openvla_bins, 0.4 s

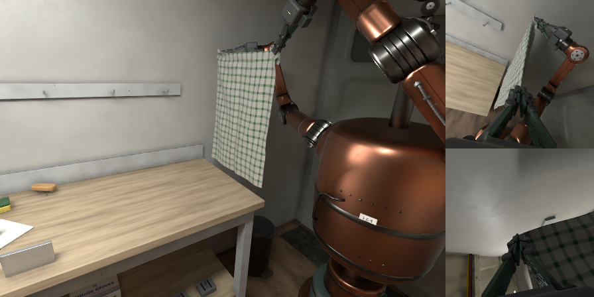R 1 -503 1239, -100 4 5, 6 94 33, 2. L 212 -387 902, -28 45 85, 83 -34 45, 3. Camera 558, 5 -94 -33

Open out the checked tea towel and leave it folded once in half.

125 159 138 128 128 128 10 125 159 138 130 128 128 10
